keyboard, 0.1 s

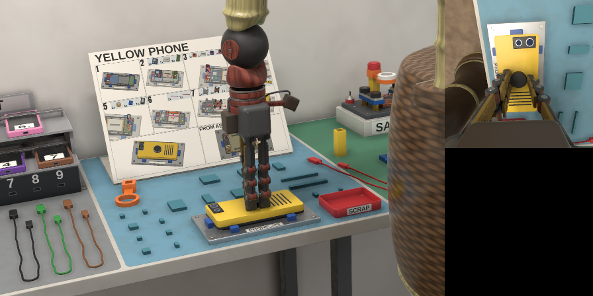R 20 530 1249, 0 100 0, -31 0 95, 32. Base. Camera 1386, -2 33 94, 100 7 0

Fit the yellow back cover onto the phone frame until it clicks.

> x6
